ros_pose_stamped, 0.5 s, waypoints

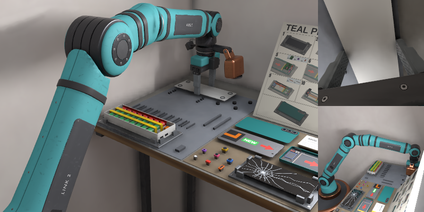R 888 -393 820, 0 0 -100, 82 -58 0, 77. Camera -405 -367 1337, 90 10 -41, 10 -100 -2
pose: {position: {x: 0.8877, y: -0.3925, z: 0.8202}, orientation: {x: -0.888, y: -0.459, z: -0.001, w: 0.001}}
gripper: {position: 0.0771}

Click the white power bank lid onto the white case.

pose: {position: {x: 0.8660, y: -0.3780, z: 0.8681}, orientation: {x: -0.888, y: -0.459, z: -0.001, w: 0.001}}
gripper: {position: 0.0679}
